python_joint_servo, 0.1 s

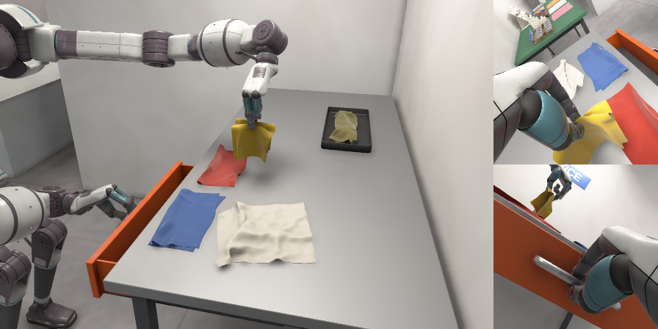R joints 81 45 -108 123 -52 -90 109, 616 -92 768, 81 2 -58, 58 1 82, 0, tips 22 52 151, 30 67 153, 6 67 152. L joints 114 20 -66 44 105 -86 -66, 938 103 1023, 0 -1 -100, -1 100 -1, 0, tips 22 -50 152, 24 -70 154, 9 -56 79. Torso joints 405. Base. Camera 1188 -983 1435, -22 87 -44, 97 24 0
right.servo_j([1.413, 0.793, -1.888, 2.141, -0.912, -1.571, 1.906])
right.gripper.move(0.000)
right.move_thumb(0.022, 0.052, 0.151)
right.move_index(0.030, 0.067, 0.153)
right.move_middle(0.006, 0.067, 0.152)
left.servo_j([1.987, 0.352, -1.155, 0.775, 1.826, -1.502, -1.155])
left.gripper.move(0.000)
left.move_thumb(0.022, -0.050, 0.152)
left.move_index(0.024, -0.070, 0.154)
left.move_middle(0.009, -0.056, 0.079)
torso.move(0.405)
base.move(0.000, 0.000, 0.000)

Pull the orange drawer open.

right.servo_j([1.393, 0.803, -1.903, 2.181, -0.941, -1.602, 1.886])
right.move_thumb(0.026, 0.079, 0.138)
right.move_index(0.029, 0.050, 0.146)
right.move_middle(0.007, 0.063, 0.149)
left.servo_j([1.986, 0.356, -1.155, 0.785, 1.826, -1.501, -1.150])
left.move_thumb(0.023, -0.068, 0.145)
left.move_index(0.028, -0.052, 0.146)
